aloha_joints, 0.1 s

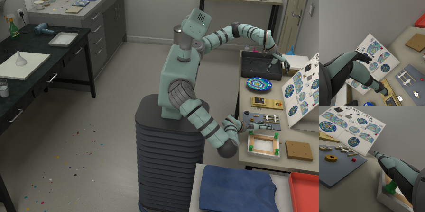R joints 52 32 -85 108 3 -81 138, 451 19 854, 41 38 -83, 90 0 44, 25, tips 46 87 63, 22 120 81, 3 128 86. L joints 90 67 -59 111 104 -103 97, 512 176 1166, 0 0 -100, -100 0 0, 81, tips 13 10 103, 18 -89 104, 3 -90 105. Torso joints 285. Base. Camera 193 -1427 2005, -16 80 -58, 98 20 0
[1.577, 1.165, -1.028, 1.940, 1.819, -1.805, 1.692, 1.00, 0.013, 0.010, 0.103, 0.018, -0.089, 0.104, 0.003, -0.090, 0.105, 0.909, 0.552, -1.485, 1.883, 0.050, -1.419, 2.416, 0.31, 0.046, 0.087, 0.063, 0.022, 0.120, 0.081, 0.003, 0.128, 0.086, 0.285, 0.000, 0.000, 0.000]

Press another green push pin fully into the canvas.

[1.577, 1.164, -1.028, 1.939, 1.819, -1.805, 1.692, 1.00, 0.013, 0.010, 0.103, 0.018, -0.089, 0.104, 0.003, -0.090, 0.105, 0.900, 0.544, -1.491, 1.860, 0.028, -1.403, 2.421, 0.30, 0.046, 0.087, 0.063, 0.023, 0.120, 0.082, 0.003, 0.128, 0.086, 0.285, 0.000, 0.000, 0.000]
